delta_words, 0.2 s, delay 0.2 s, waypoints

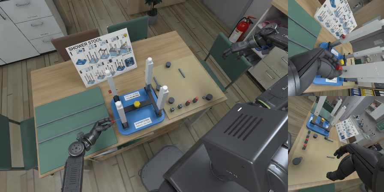R 511 641 590, 1 100 0, -99 1 15, 52, tips 12 7 104, 20 72 106, 5 72 105, -9 34 56, -18 32 50. L -160 747 241, 93 -1 36, 31 -50 -81, 11, tips 12 -25 104, 20 -49 106, 5 -50 105, -9 -36 47, -18 -35 43. Base. Camera 1683, 2 88 47, 100 -2 0

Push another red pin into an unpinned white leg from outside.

R right 0 tipaway 0 open 1t500500500i500500500m500499500r500500499l501500499 L right 32 away 14 tipaway 0 close 11t501491498i499507498m501503499r500500500l500500500 B500500500
